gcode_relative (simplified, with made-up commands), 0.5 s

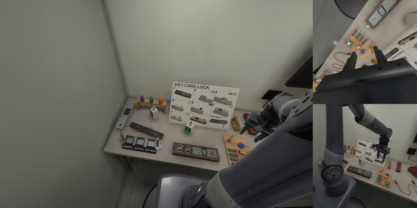R 370 -229 240, 0 0 -100, 50 87 0, 53. Base. Camera 19 167 768, 67 12 -73, 17 -98 0

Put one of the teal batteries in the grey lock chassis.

G91 G1 X-38.5 Y-17.3 Z-100.1 A-0.1 B-0.4 C-36.8 S20.8
